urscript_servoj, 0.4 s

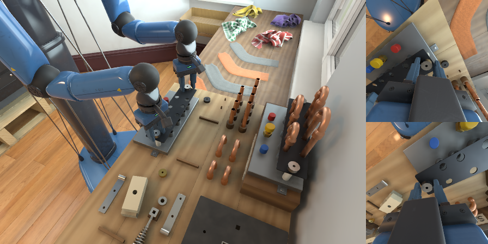R joints -13 6 100 0 -106 -148, 460 -128 85, 0 0 -100, 32 95 0, 34. L joints -13 6 100 0 -105 148, 459 132 86, 0 0 -100, 70 72 0, 36. Torso joints 793. Base. Camera 736 -473 628, -30 59 -75, 91 42 -3
servoj([-0.2267, 0.1023, 1.7388, -0.0016, -1.8416, -2.5856]) # right
rq_move(162) # right
servoj([-0.2194, 0.0960, 1.7481, -0.0029, -1.8405, 2.5863]) # left
rq_move(158) # left
set_torso([0.793])
set_base([0.000, 0.000, 0.0000])

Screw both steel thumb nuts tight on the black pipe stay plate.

servoj([-0.2276, 0.1031, 1.7379, -0.0019, -1.8417, -2.5831]) # right
rq_move(254) # right
servoj([-0.2197, 0.0959, 1.7470, -0.0025, -1.8396, 2.5849]) # left
rq_move(255) # left
set_base([0.000, 0.000, -0.0003])
